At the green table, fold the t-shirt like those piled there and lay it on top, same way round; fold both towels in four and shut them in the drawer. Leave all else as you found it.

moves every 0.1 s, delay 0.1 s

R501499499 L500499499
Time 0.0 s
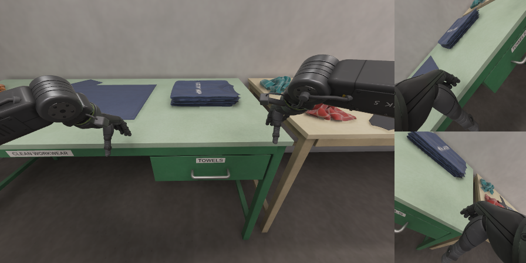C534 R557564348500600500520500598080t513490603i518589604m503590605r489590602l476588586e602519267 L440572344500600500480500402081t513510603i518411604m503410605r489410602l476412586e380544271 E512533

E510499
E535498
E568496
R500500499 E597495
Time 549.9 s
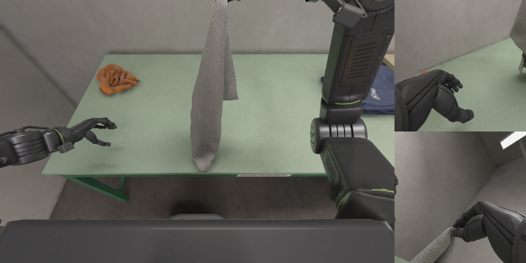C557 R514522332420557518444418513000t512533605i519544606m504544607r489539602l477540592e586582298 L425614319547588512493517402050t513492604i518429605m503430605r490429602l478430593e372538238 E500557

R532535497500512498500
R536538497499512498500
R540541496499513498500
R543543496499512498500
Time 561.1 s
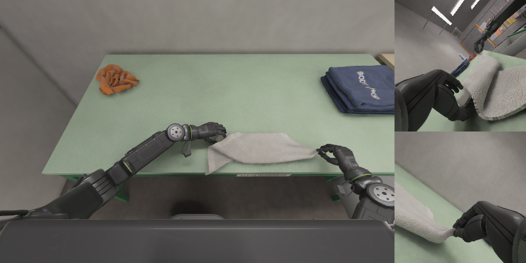C557 R620638316485578561499438579000t511533605i519543606m504544607r489539602l477540592e579618218 L523645335556582514421557479043t513488604i518433605m503432605r490432602l477431591e429613273 E500557

L511499502501500500500
L510499502
L509498502
L507497501t500501500
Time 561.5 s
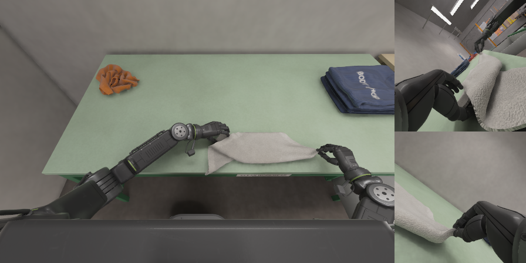C557 R620638316485578561499438579000t511533605i519543606m504544607r489539602l477540592e579618218 L527645336555582515421557479043t513488604i518433605m503432605r490432602l477431591e432613275 E500557

L506496501
L505495500
L505494500
hold
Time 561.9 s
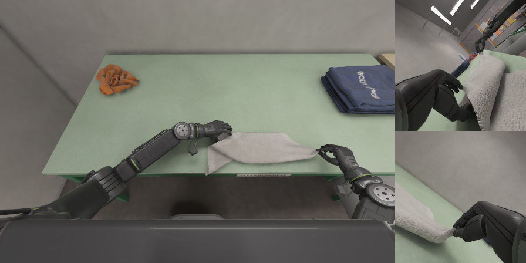C557 R620638316485578561499438579000t511533605i519543606m504544607r489539602l477540592e579618218 L529644336555582515421557479044t513489604i518433605m503432605r490432602l477431591e433613276 E500557

hold
hold
hold
L499498500t500497500i500503500m500503500r500503500l500504500
L498497501t500495500i500505500m500505500r500505500l500506500
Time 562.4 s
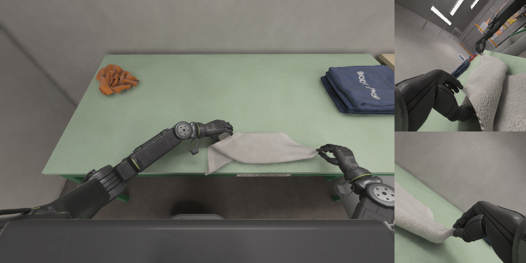C557 R620638316485578561499438579000t511533605i519543606m504544607r489539602l477540592e579618218 L530643337555582515421557479044t513489604i518433605m503432605r490432602l477431591e434613276 E500557

L497496502i500505500m500505500r500505500l500506500
Lt500495500i500505500m500505500r500505500l500506500
L497498501t500496500i500505500m500505500r500505500l500505500
L497499500t500496500i500505500m500505500r500505500l500505500
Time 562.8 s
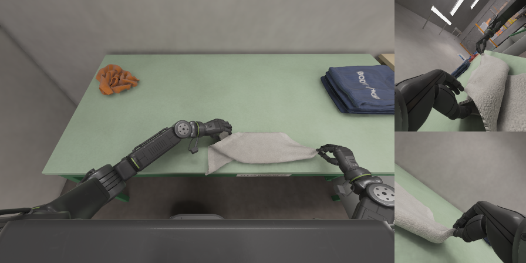C557 R620638316485578561499438579000t511533605i519543606m504544607r489539602l477540592e579618218 L529642337556582515421557479032t513484604i518439605m503439605r490438602l477439591e434613277 E500557

L496500499500500501500t500496500i500505500m500505500r500505500l500505500
L496501499t500496500i500505500m500505500r500505500l500505500
L495502499t500496500i500505500m500505500r500505500l500505500
L495502499499500501500t500495500i500506500m500505500r500505500l500505500
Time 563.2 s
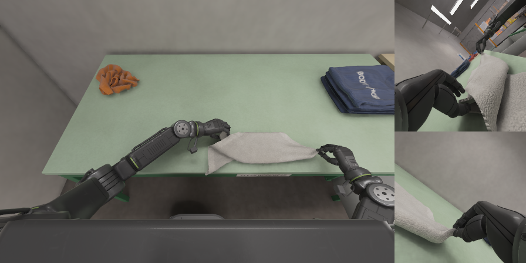C557 R620638316485578561499438579000t511533605i519543606m504544607r489539602l477540592e579618218 L528642337555582515420557479022t513479605i517445605m503445605r490444602l477445592e433613277 E500557

L495502499t500495500i500506500m500505500r500505500l500505500
L496502498500500501500t500495500i500506500m500505500r500505500l500504500
L496502498500500501500t500495500i500506500m500505500r500505500l500505500
L497502498500500501500t500495500i500506500m500505500r500505500l500505500
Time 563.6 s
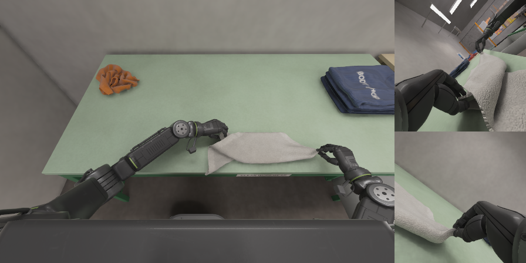C557 R620638316485578561499438579000t511533605i519543606m504544607r489539602l477540592e579618218 L527643337554583514420556479010t513474605i518452606m503451605r490450602l477450592e432612276 E500557

L497502499500500501500t499495500i500506499m500505500r500505500l500505500
L498501499500500501500t499495500i500507498m500505500r500505500l500505500
Lt499493500m500506500r500505500l500505500
Lt500492499m500506499r500506500l500504500
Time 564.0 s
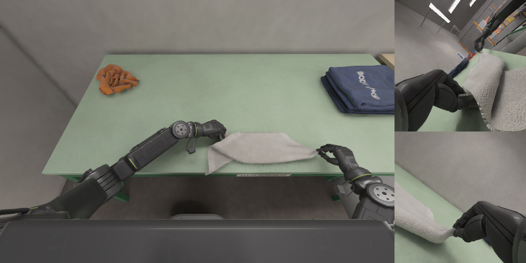C557 R620638316485578561499438579000t511533605i519543606m504544607r489539602l477540592e579618218 L526644337553584514419555479002t513471606i518456606m503456606r490456602l477457592e432612276 E500557

Lt501488496i499506498m500503498l500503500
Lt503472488i498515494m501508495
Lt505461478i497522489m501512493
Lt506458474i497524487
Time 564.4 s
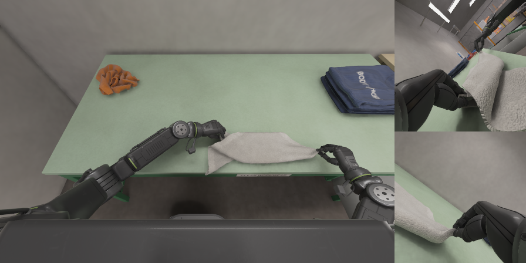C557 R620638316485578561499438579000t511533605i519543606m504544607r489539602l477540592e579618218 L526644337553584514419555479000t513469606i518457606m504458605r490461603l477460592e432612276 E500557

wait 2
L495495500
L491491500m500512493
L487487501
L485486501
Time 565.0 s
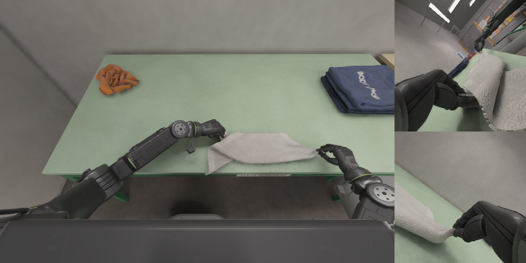C557 R620638316485578561499438579000t511533605i519543606m504544607r489539602l477540592e579618218 L525643337553584514419555479000t513468605i518457606m504459606r490461602l477460592e431612276 E500557

L485486501
L485486501
L485485501
L486486501e486492503
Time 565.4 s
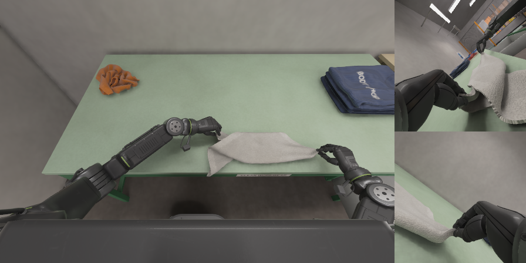C557 R620638316485578561499438579000t511533605i519543606m504544607r489539602l477540592e579618218 L521639338553584514419555479000t513468605i518457606m504459605r490462602l477460592e427611277 E500557

L489489500
hold
hold
hold
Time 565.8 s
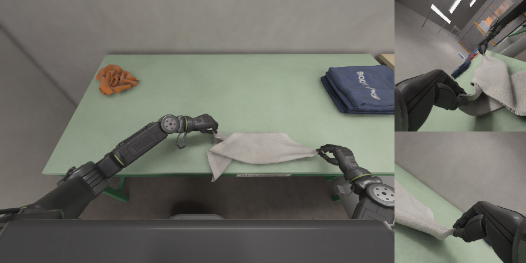C557 R620638316485578561499438579000t511533605i519543606m504544607r489539602l477540592e579618218 L518636338553584514419555479000t513468605i518457606m504459605r490462602l477460592e423609277 E500557

hold
hold
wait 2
R494493508502500499500 L492494503498497501500
R488487517504501499500 L485488506496494502500
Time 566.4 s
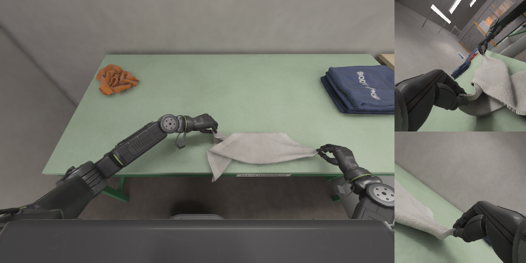C557 R620638316485578561499438579000t511533605i519543606m504544607r489539602l477540592e579618218 L517636338553584514419555479000t513468605i518457606m504459605r490462602l477460592e423609277 E500557

R482481524505501498500 L479483509495491502500
R479478526506501498500 L476481510494489502500
R477476526506501498500 L475480510494489503500
R477476525507501499500 L474478511494489503500
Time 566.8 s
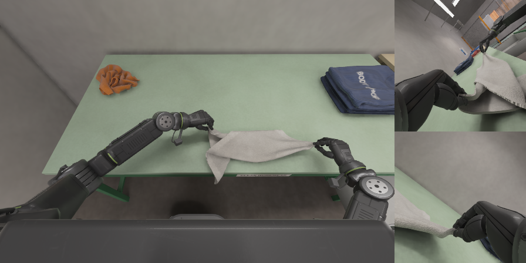C557 R616633323487575564499435576000t511533605i519543606m504544608r489539602l477540592e577620220 L512632340550585514420552470000t513468605i518457606m504459605r490462602l477460592e418606278 E500557

R476475525507501499500 L473477510494489503500
R476475525507502499500e498503508 L473476510494489503500
R475474524507502499500e499502507 L472476510494489503500
R474473523507501499500 L472475511494489502500
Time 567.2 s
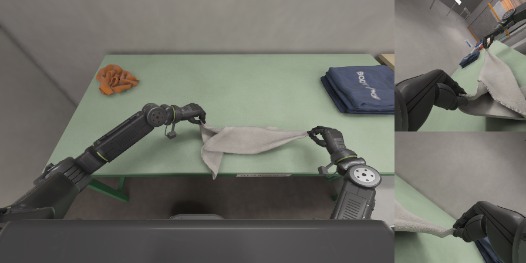C557 R609626331489571570499430571000t511533605i519543606m504544608r489539602l477540592e575621224 L504625344546588514423547457000t513468605i518457606m504459605r490462602l477460592e413603278 E500557

R473472523507500499500 L471474511495489501500
R473471523507498500500 L470472511495489500500
R472470524507497500500 L469471512496489499500t506460475
R471469524507497500500e500502519 L469469513496489499500
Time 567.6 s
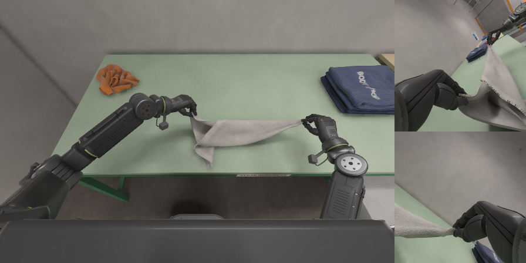C557 R601617339490566575499425566000t511533605i519543606m504544608r489539602l477540592e574622227 L495617347542590513428542445000t513468605i518457606m504459605r490462602l477460592e408599278 E500557

R470469524507497500500e505500517 L468468513496489499500
R469468523507497500500 L468467513496489499500
R469467521507497500500 L467467511496489498500
R469467518507497500500 L467466510496489498500
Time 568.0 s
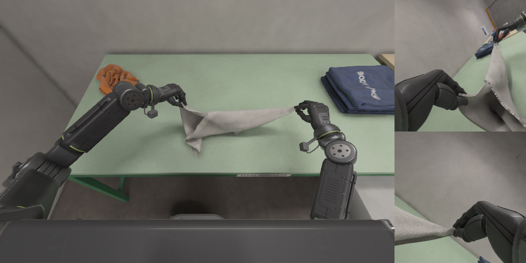C557 R592608347487560579497420561000t511533605i519543606m504544608r489539602l477540592e575622233 L485608352542590514436540435000t513468605i518457606m504459605r490462602l477460592e403595278 E500557

R469466514507497501500 L467466507496489498500
R469466511507497501500e499500516 L468465505496489498500
R469466507506497501500e499500514 L468465502496490498500
R470466504505497500500e501499512 L469465500497491498500
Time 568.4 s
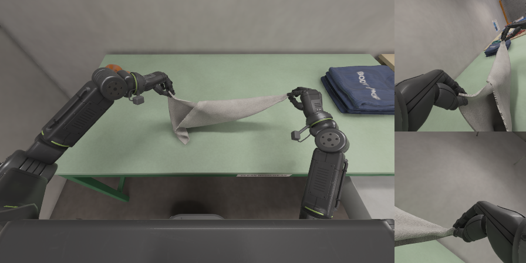C557 R582598352485555582496416555000t511533605i519544606m504544608r489539602l477540592e573623239 L475597355542589515445539426000t512468605i518457606m504459605r490462602l477460592e398590277 E500557

R470466501505497500500e499500513 L469465499498492497500
R470465501505498501500e500499513 L469466499498492497500
R470465500505498501500e499499514 L469465498498492496500
R470465500505498501500e500498516 L470465498498492496500
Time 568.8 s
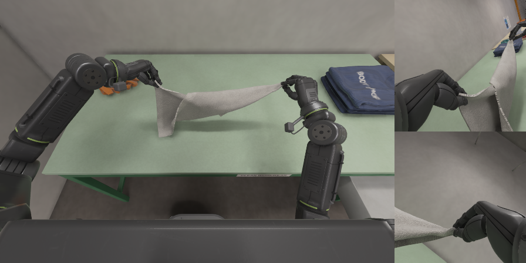C557 R573587354482550585494414550000t511533605i519544606m504544608r489539602l477540592e572623243 L465586355543589517453538420000t512468605i518457606m504459605r490462602l477460592e392585275 E500557

R470464500505498501500e499498518 L470464497498492496500
R470464500505498501500e499498520 L470464496498492496500
R471464499505498501500e498497522 L470464496498492497500
R472466499505498501500e498497522 L472465495498493497500
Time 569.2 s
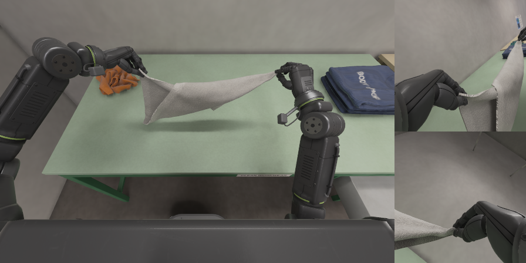C557 R563576354480546587494411546000t511533605i519544606m504544608r489539602l477540592e572623248 L456576354546587519462538415000t512467605i518457606m504459605r490462602l477460592e388579272 E500557

R480475498e499497516 L480473496499495498500
Re500497510
R496493498501499500500 L496493498
hold
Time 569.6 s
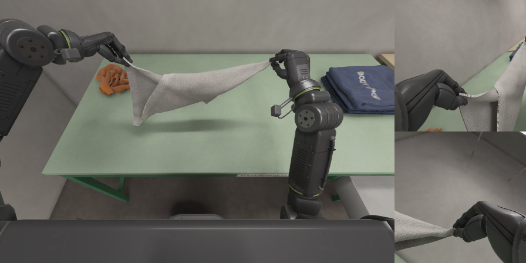C557 R556567354479542588494409542000t511533604i519544606m504544608r489539602l477540592e571622253 L449567354547586520469537413000t512467605i518457606m504459605r490462602l477460592e385574270 E500557

hold
hold
hold
hold
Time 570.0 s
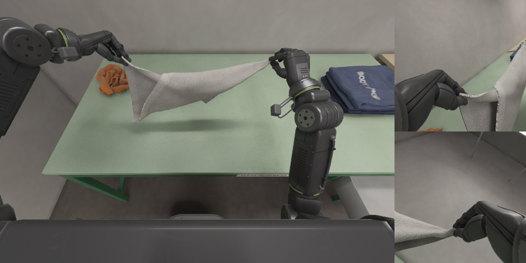C557 R555567354478542588494409542000t511533604i519544606m504544608r489539602l477540592e572622253 L448566353547586520469537413000t512467605i518457606m504459605r490462602l477460592e384574270 E500557

hold
L502499498
hold
hold
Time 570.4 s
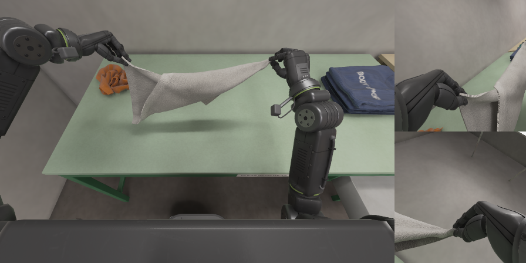C557 R555567354478542588494409542000t511533604i519544606m504544608r489539602l477540592e572621253 L448566353547586520469537413000t512467605i518457606m504459605r490462602l477460592e384574270 E500557

hold
hold
hold
L500499499
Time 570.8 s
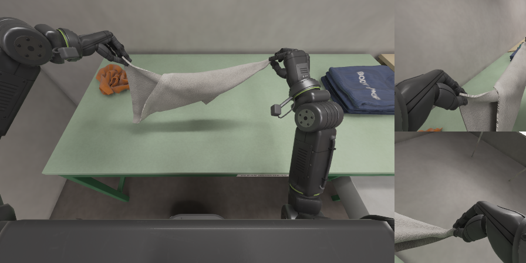C557 R555567354478542588494409542000t511533604i519544606m504544608r489539602l477540592e572621253 L449566353547586520469537413000t512467605i518457606m504459605r490462602l477460592e384574270 E500557

hold
hold
hold
hold
